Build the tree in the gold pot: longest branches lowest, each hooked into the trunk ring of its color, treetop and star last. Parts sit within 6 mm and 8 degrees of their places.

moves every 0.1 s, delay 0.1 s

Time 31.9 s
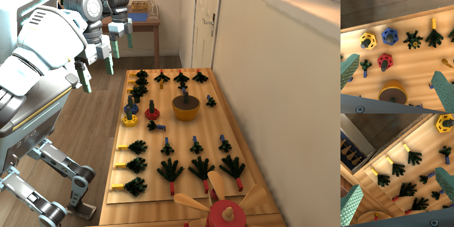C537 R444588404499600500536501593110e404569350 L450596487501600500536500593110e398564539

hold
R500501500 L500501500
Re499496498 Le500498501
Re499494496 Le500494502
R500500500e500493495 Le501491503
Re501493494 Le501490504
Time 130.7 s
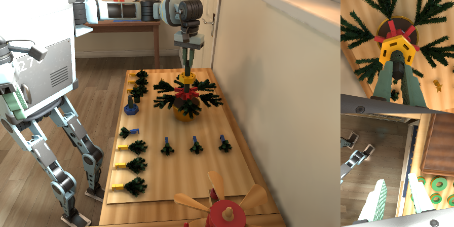C537 R412581355500600500540500408034e353559318 L520605473501600500410501543015e478566535

L500505500499501500513
hold
L500501500500500500500
hold
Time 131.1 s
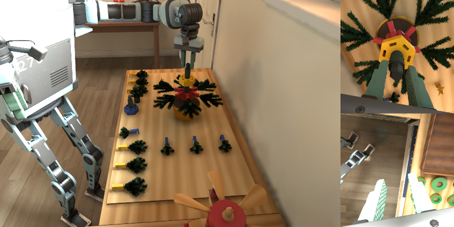C537 R412581355500600500540500408034e353560318 L520608473501600499410501544028e478568536

L500499500501500500506
L501494502
L500490507500500500500
L495490526499501500500
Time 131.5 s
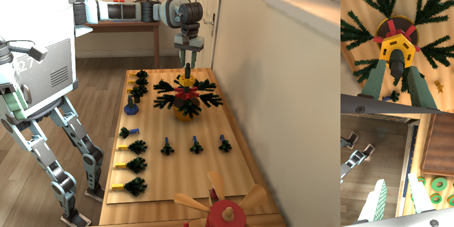C537 R412581355500600500540500408034e353560318 L521605474501600500410501544034e478567536

L487494547499504501500
L476502560498508501500
L468510563496512502500
L463516562496514503500
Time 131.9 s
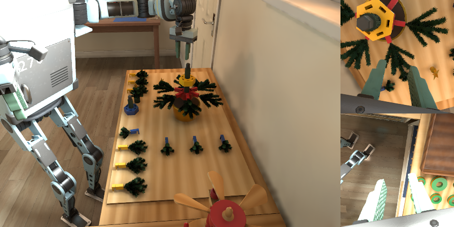C537 R412581355500600500540500408034e353560318 L512606498499600497416501554034e466566559

L460519560496514504500
L457521558497515504500
L456523556497516504500
L455524555496516504500
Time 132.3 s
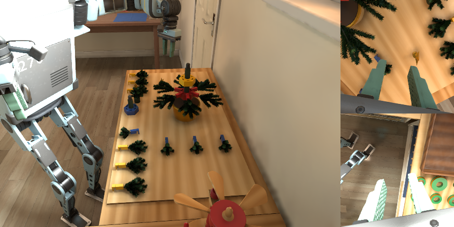C537 R412581355500600500540500408034e353560318 L494615524493600493430500572034e444560581

L454525554496516504500e446479525
L453526553497516505500e448482519
L452528551497517505500e453483513
L451530548497518506500e460484508
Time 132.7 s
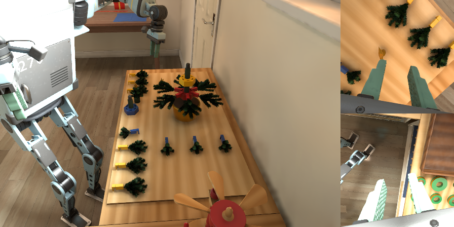C537 R412581355500600500540500408034e353560318 L474627547485598490450501586034e421551591

L451531546498519506500e466486505
L449536543498520506500e473488503
R500500500 L450538538498521506500e484492501
L456542528499520506500e498498500
